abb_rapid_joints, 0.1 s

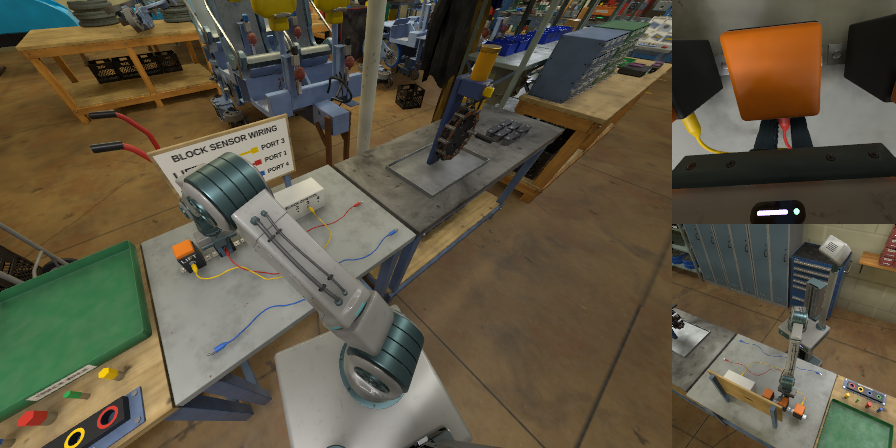R joints -37 47 -7 85 7 48 13, 559 319 50, 1 0 -100, 26 -96 0, 13. Torso joints 559. Base. Camera -3 122 708, 62 -24 -75, -36 -93 0
MoveAbsJ [-36.9,47.3,-6.7,84.8,6.7,47.7,12.6], vmax, fine, tool0;
g_MoveTo 12.8;
Set_torso [558.5];
Set_base [0.0,0.0,0.0];

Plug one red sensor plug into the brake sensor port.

MoveAbsJ [-37.3,47.4,-7.0,84.8,6.5,48.1,13.0], vmax, fine, tool0;
g_MoveTo 35.8;
